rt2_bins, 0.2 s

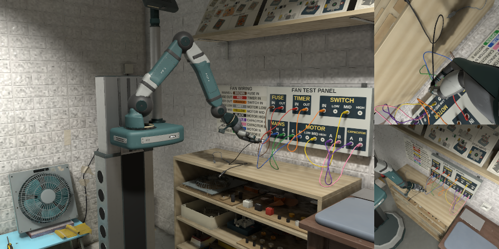R 343 472 156, 85 37 -38, -53 67 -52, 1, tips 15 35 124, 16 58 125, 7 44 64. Base. Camera 1349 -812 457, -76 64 -14, 65 76 -1

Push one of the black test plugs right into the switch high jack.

0 129 132 145 114 113 146 255 128 128 128 128 128 128 128 128 128 128 128 128
